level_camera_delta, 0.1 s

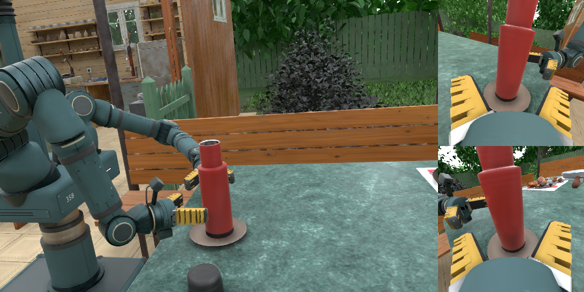R -104 386 804, 83 11 55, 56 -1 -83, 87. L -65 383 943, 17 5 -98, -99 0 -17, 87. Camera 496, -3 28 96, 99 10 0

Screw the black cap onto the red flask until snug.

R494496472487495512500 L500500500
